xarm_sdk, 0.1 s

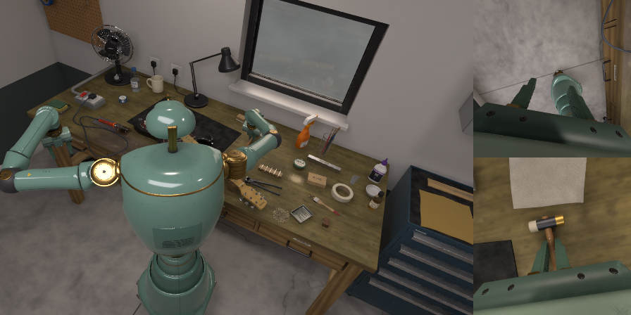R 575 -502 20, 19 -18 -97, -60 -80 3, 12. L 329 471 206, 0 0 -100, 39 -92 0, 60. Base. Camera -776 34 1225, 68 -23 -69, -21 -97 12
right.set_servo_cartesian([574.8, -502.1, 19.7, 178.4, -15.0, -36.4])
right.set_gripper_position(95)
left.set_servo_cartesian([329.4, 470.9, 205.6, 179.8, 0.0, 22.7])
left.set_gripper_position(464)
base.move(0.0, 0.0, 0.0)

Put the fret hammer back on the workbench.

right.set_servo_cartesian([574.2, -502.3, 17.2, 178.4, -15.1, -36.4])
right.set_gripper_position(0)
left.set_servo_cartesian([329.2, 470.8, 205.7, 179.7, 0.0, 22.8])
base.move(-0.1, -0.2, 0.0)
